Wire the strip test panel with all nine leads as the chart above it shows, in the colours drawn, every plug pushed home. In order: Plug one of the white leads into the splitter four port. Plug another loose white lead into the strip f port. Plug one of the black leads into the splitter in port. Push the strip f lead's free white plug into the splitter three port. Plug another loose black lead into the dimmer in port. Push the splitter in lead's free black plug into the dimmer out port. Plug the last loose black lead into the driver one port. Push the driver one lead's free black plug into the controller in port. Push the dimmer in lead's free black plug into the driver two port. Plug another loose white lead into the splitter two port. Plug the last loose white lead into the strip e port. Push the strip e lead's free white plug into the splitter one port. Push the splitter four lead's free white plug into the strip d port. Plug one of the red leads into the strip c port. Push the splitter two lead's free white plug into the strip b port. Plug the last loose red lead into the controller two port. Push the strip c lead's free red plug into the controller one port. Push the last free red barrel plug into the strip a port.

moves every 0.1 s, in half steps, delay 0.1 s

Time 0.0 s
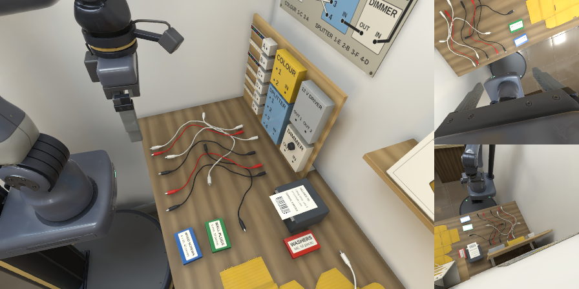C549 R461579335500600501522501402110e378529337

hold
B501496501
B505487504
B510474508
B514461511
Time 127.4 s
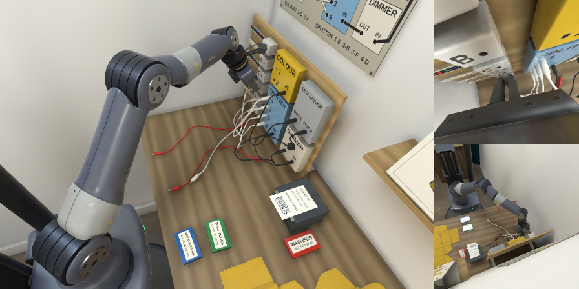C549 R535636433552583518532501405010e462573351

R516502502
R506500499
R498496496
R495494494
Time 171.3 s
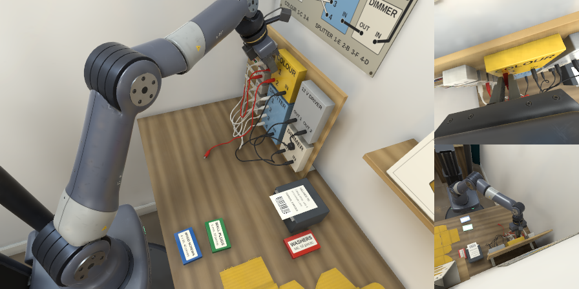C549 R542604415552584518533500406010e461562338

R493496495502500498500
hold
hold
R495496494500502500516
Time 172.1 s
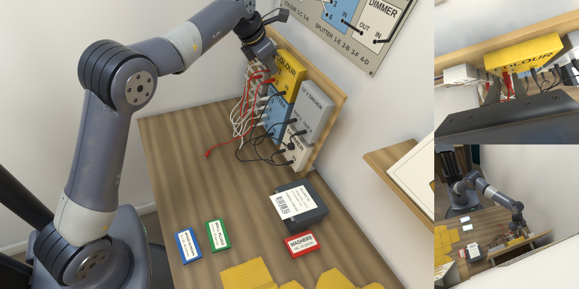C549 R541604414553582519533501406026e459560336

R487482493
R471470489500504500500
R446478479500518502500
R425498473498532504500
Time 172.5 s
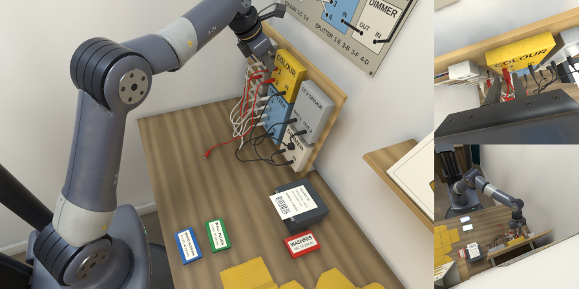C549 R537601413553583518530501405026e457559335

R415526470498544504500
R413552470501550506500
R411562468501554506500
R413564468501556506500
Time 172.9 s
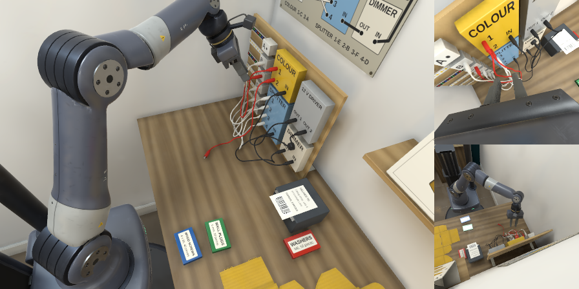C549 R519608407553585499497501400026e448555333

R413570468501560506500
R419574472502564504500
R427580475500570502500
R438588480498576500500
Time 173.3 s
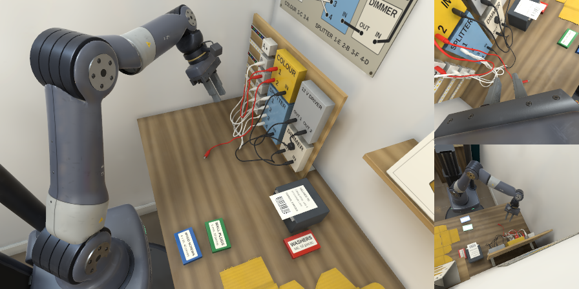C549 R501624401545586477453501412026e444555337

R456592486496580496500
R471594493493580493500
R490594499489580493500
R502596500487580495500
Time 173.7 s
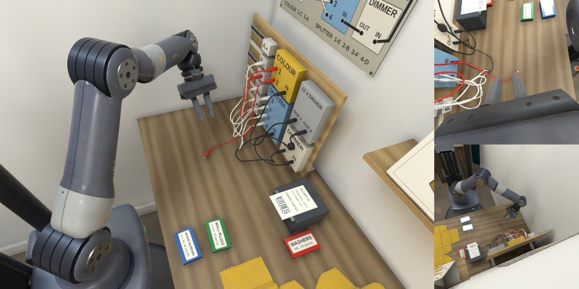C549 R492644399526583451412500453026e447566350

R507600493486572497500
R505596485488558497500
R502576480492538499500
R500544480498516500500
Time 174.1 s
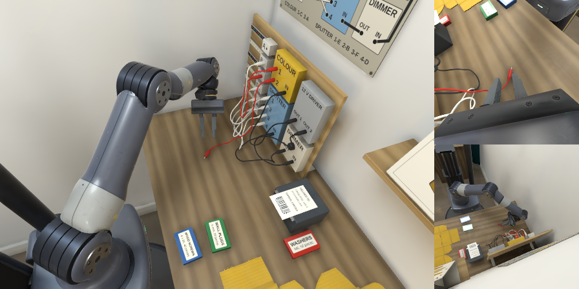C549 R493665397500577436400500500026e459586364

R499520486
R497506494
hold
R500498498500500500500
